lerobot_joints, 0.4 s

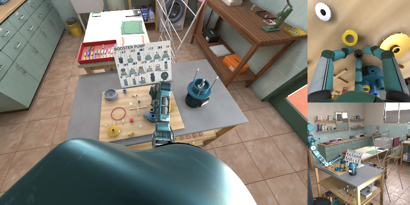R joints -31 24 88 20 -77 150, 479 283 27, 0 0 -100, -46 -89 0, 35, tips 0 -26 152, 22 13 152, -23 13 152. Torso joints 636. Base. Head 34 57. Camera 87 39 737, 45 31 -84, 56 -83 0
{"j1.pos": -31.1, "j2.pos": 24.1, "j3.pos": 87.7, "j4.pos": 20.1, "j5.pos": -76.9, "j6.pos": 150.1, "grip.pos": 24, "thumb_x.pos": 0.0, "thumb_y.pos": -26.4, "thumb_z.pos": 152.4, "index_x.pos": 22.1, "index_y.pos": 12.7, "index_z.pos": 152.5, "middle_x.pos": -22.6, "middle_y.pos": 13.1, "middle_z.pos": 152.3, "t1.pos": 635.6, "forward.pos": 0.0, "left.pos": 0.0, "turn_left.pos": 0.0, "pan.pos": 34.4, "tilt.pos": 57.2}

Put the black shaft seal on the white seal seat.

{"j1.pos": -31.1, "j2.pos": 24.1, "j3.pos": 87.6, "j4.pos": 20.1, "j5.pos": -76.8, "j6.pos": 150.0, "grip.pos": 15, "thumb_x.pos": 0.0, "thumb_y.pos": -18.1, "thumb_z.pos": 152.4, "index_x.pos": 15.3, "index_y.pos": 8.7, "index_z.pos": 152.5, "middle_x.pos": -16.7, "middle_y.pos": 10.0, "middle_z.pos": 152.3, "t1.pos": 635.5, "forward.pos": 0.1, "left.pos": 0.0, "turn_left.pos": 0.0, "pan.pos": 34.3, "tilt.pos": 57.2}
